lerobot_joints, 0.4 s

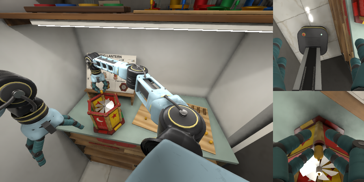R joints 86 44 -79 46 -97 93 -50, 594 -426 1019, 0 1 -100, -63 -78 -1, 21, tips 18 -18 131, 19 18 131, -19 16 130, -19 -16 130. L joints 100 2 -82 84 -81 99 -6, 403 -80 1115, 0 0 -100, 0 -100 0, 112, tips 19 66 131, 19 -66 131, -19 -66 131, -19 66 131. Torso joints 748. Base. Head -60 39. Camera 98 -76 1459, 39 -67 -63, -86 -50 0
{"right_j1.pos": 86.0, "right_j2.pos": 44.2, "right_j3.pos": -79.4, "right_j4.pos": 46.2, "right_j5.pos": -96.9, "right_j6.pos": 93.3, "right_j7.pos": -49.6, "right_grip.pos": 18, "right_thumb_x.pos": 18.5, "right_thumb_y.pos": -18.4, "right_thumb_z.pos": 131.3, "right_index_x.pos": 18.6, "right_index_y.pos": 18.5, "right_index_z.pos": 130.9, "right_middle_x.pos": -18.6, "right_middle_y.pos": 16.2, "right_middle_z.pos": 130.4, "right_ring_x.pos": -18.6, "right_ring_y.pos": -16.0, "right_ring_z.pos": 130.5, "left_j1.pos": 99.8, "left_j2.pos": 1.8, "left_j3.pos": -82.5, "left_j4.pos": 84.5, "left_j5.pos": -81.0, "left_j6.pos": 98.6, "left_j7.pos": -6.0, "left_grip.pos": 100, "left_thumb_x.pos": 18.6, "left_thumb_y.pos": 66.1, "left_thumb_z.pos": 131.0, "left_index_x.pos": 18.6, "left_index_y.pos": -66.1, "left_index_z.pos": 131.0, "left_middle_x.pos": -18.6, "left_middle_y.pos": -66.1, "left_middle_z.pos": 131.0, "left_ring_x.pos": -18.6, "left_ring_y.pos": 66.1, "left_ring_z.pos": 131.0, "t1.pos": 747.8, "forward.pos": 0.0, "left.pos": 0.0, "turn_left.pos": 0.0, "pan.pos": -59.8, "tilt.pos": 39.2}

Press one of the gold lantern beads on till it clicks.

{"right_j1.pos": 87.2, "right_j2.pos": 44.5, "right_j3.pos": -79.3, "right_j4.pos": 47.0, "right_j5.pos": -97.2, "right_j6.pos": 94.4, "right_j7.pos": -49.1, "right_grip.pos": 19, "right_thumb_x.pos": 18.5, "right_thumb_y.pos": -16.8, "right_thumb_z.pos": 131.3, "right_index_x.pos": 18.6, "right_index_y.pos": 17.2, "right_index_z.pos": 130.9, "right_middle_x.pos": -18.6, "right_middle_y.pos": 16.8, "right_middle_z.pos": 131.2, "right_ring_x.pos": -18.6, "right_ring_y.pos": -17.6, "right_ring_z.pos": 131.1, "left_j1.pos": 99.8, "left_j2.pos": 1.8, "left_j3.pos": -82.5, "left_j4.pos": 84.5, "left_j5.pos": -81.0, "left_j6.pos": 98.6, "left_j7.pos": -5.9, "left_grip.pos": 100, "left_thumb_x.pos": 18.6, "left_thumb_y.pos": 66.1, "left_thumb_z.pos": 131.0, "left_index_x.pos": 18.6, "left_index_y.pos": -66.1, "left_index_z.pos": 131.0, "left_middle_x.pos": -18.6, "left_middle_y.pos": -66.1, "left_middle_z.pos": 131.0, "left_ring_x.pos": -18.6, "left_ring_y.pos": 66.2, "left_ring_z.pos": 131.0, "t1.pos": 747.8, "forward.pos": 0.1, "left.pos": 0.1, "turn_left.pos": 0.0, "pan.pos": -59.6, "tilt.pos": 39.2}
